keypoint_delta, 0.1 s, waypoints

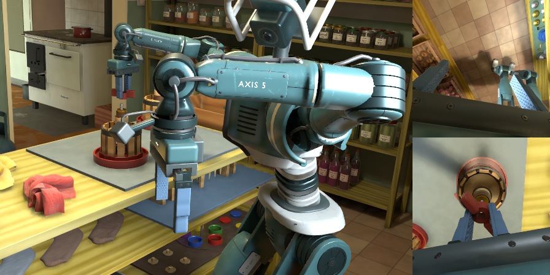R -263 394 1729, 1 100 0, -55 0 -84, 27. L -37 346 739, 0 100 0, -31 0 95, 110. Base. Camera 1446, 2 29 96, 100 -6 0

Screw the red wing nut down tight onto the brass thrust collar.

R494513504484501481517501523 L500500500 B500500500
